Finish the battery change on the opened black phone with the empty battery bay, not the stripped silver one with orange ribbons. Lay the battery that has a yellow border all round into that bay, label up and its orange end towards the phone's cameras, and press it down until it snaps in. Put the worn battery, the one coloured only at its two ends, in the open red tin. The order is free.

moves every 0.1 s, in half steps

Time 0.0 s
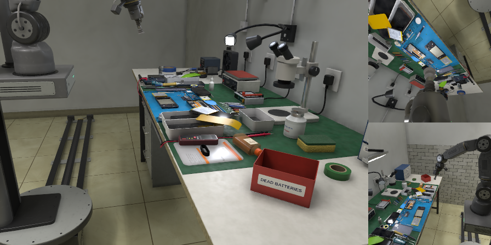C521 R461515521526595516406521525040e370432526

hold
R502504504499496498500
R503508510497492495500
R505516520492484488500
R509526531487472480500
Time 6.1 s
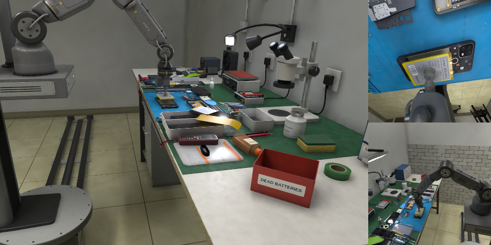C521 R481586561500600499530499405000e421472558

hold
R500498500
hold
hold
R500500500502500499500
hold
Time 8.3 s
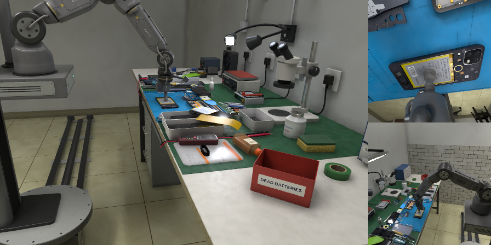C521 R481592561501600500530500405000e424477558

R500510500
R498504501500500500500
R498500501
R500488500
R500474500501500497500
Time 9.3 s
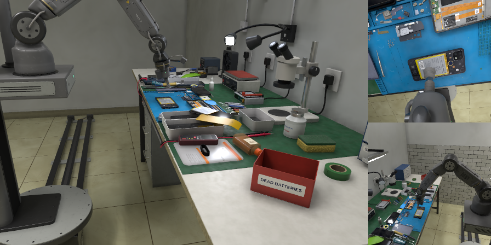C521 R484576562523597507530499405040e414460552

R524430512516500447500
R523436511515500450500
R522442509513500455500
R517456507510500466500
R510474506505500479500
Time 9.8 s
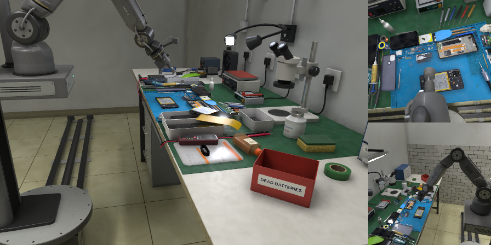C521 R490558565565574519529498404040e411451533

R505488504504500491500
hold
R500502500500500500500
hold
hold
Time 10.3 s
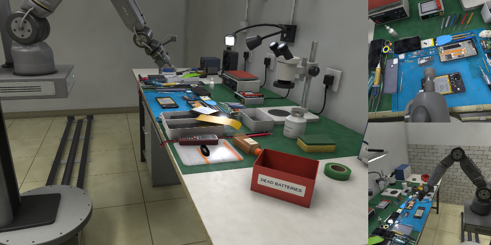C521 R491556566568571520529498404040e411451532

B500499500
B500493500
B500482500
B500469500
B500457501
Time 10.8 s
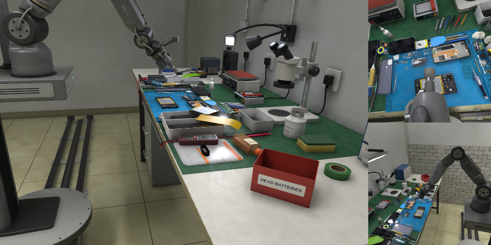C521 R493556556568571519529498404040e412451525

R501500497 B501448501
B501441500
B500438500
B500438501
B500441501
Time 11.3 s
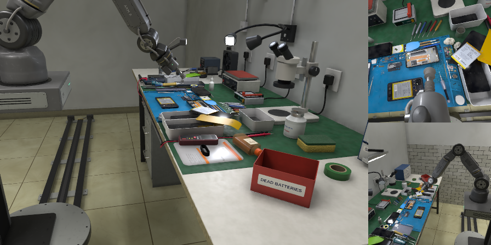C521 R501556528568571520529498404040e421451494

B500446501
B500454500
B500465500
B500477500
B500490500
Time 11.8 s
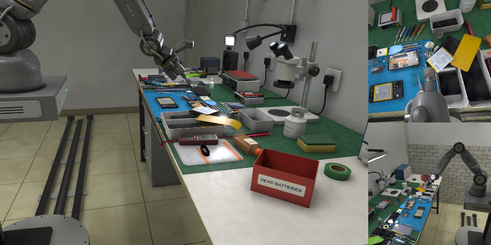C521 R507556505568571520530499405040e427451472

hold
hold
R504504498498500505500 B500499500
R507508496496500513500
R513514495491500522500
